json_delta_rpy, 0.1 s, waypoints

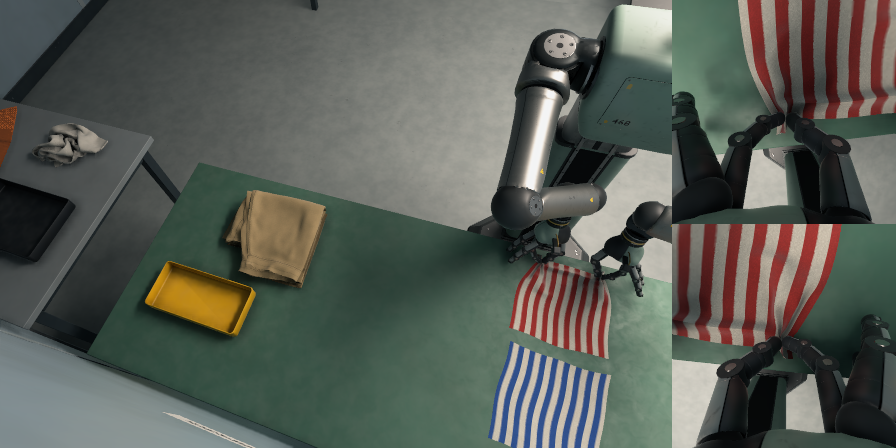R 294 -74 25, 34 6 -94, 17 -98 0, 0, tips 0 -12 145, 23 88 140, 0 5 147, -23 89 139. L 292 96 23, 33 -7 -94, -18 -98 1, 0, tips 0 11 146, 23 -97 134, 0 -6 147, -23 -97 133. Base. Camera 951 -360 1280, -41 -24 -88, -34 94 -10

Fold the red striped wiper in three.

{"right": {"position": {"x": 4.7, "y": 1.7, "z": 15.0}, "rotation": {"roll": 0.1, "pitch": 3.1, "yaw": 0.0}, "thumb": {"thumb_x": 0.0, "thumb_y": 22.5, "thumb_z": -12.0}, "index": {"index_x": 0.0, "index_y": -6.0, "index_z": 3.3}, "middle": {"middle_x": 0.0, "middle_y": -33.5, "middle_z": -22.0}, "ring": {"ring_x": 0.0, "ring_y": -6.8, "ring_z": 3.9}}, "left": {"position": {"x": 6.4, "y": -3.0, "z": 15.0}, "rotation": {"roll": 0.0, "pitch": 3.3, "yaw": 0.0}, "thumb": {"thumb_x": 0.0, "thumb_y": -23.0, "thumb_z": -12.0}, "index": {"index_x": 0.0, "index_y": 6.5, "index_z": 5.0}, "middle": {"middle_x": 0.0, "middle_y": 33.0, "middle_z": -21.0}, "ring": {"ring_x": 0.0, "ring_y": 6.5, "ring_z": 5.0}}, "base": {"forward": 0.1, "left": 0.6, "turn_left": 0.0}}
